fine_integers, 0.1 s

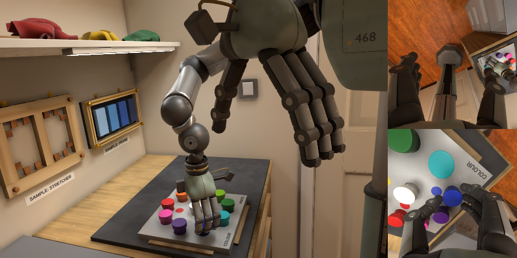R 366 -332 929, 0 0 -100, 31 95 0, 39, tips 0 -29 145, 23 24 146, 0 28 147, -23 24 146. L 485 -24 1264, 0 0 -100, 0 -100 0, 126, tips 0 76 145, 23 -74 147, 0 -74 147, -23 -74 147. Base. Camera 724 174 1357, -56 -79 -27, -80 60 -9
36551,-33180,92938,-4982,-30989,-19,3877,0,-2870,14511,2303,2412,14644,0,2776,14700,-2303,2434,14641,48546,-2378,126371,-31394,5,29,12610,0,7573,14486,2303,-7403,14656,0,-7403,14656,-2303,-7404,14655,0,0,0

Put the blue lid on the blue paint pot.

36577,-33196,92984,-4984,-30992,-16,4098,0,-3070,14511,2303,2612,14644,0,2848,14686,-2303,2634,14641,48555,-2363,126374,-31406,1,14,12610,0,7573,14486,2303,-7403,14656,0,-7403,14656,-2303,-7404,14656,4,2,1
